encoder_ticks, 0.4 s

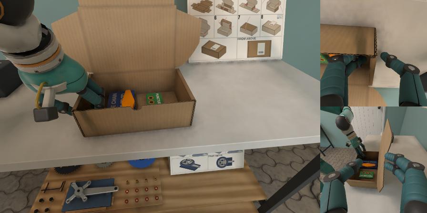R joints 71 42 -32 42 128 -94 4, 583 -156 1043, -11 94 -32, 99 12 1, 46, tips 0 -32 146, 12 31 147, -12 31 147. L joints 65 46 -68 111 47 -83 -12, 473 120 830, 37 1 -93, -1 100 1, 28, tips 0 23 145, 12 -22 146, -12 -22 146. Torso joints 480. Base. Head -8 39. Camera 193 -12 1046, 77 -11 -63, -14 -99 0
2851,2524,1686,2521,3507,983,2093,46,0,-32,146,12,31,147,-12,31,147,2786,2570,1279,3306,2579,1103,1911,28,0,23,145,12,-22,146,-12,-22,146,480,0,0,2048,1955,2491

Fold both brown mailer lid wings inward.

2829,2492,1685,2571,3554,1105,2188,30,0,-22,145,12,21,146,-12,22,146,2786,2570,1279,3306,2579,1103,1912,28,0,24,146,12,-22,146,-12,-22,146,480,0,0,2048,1956,2491
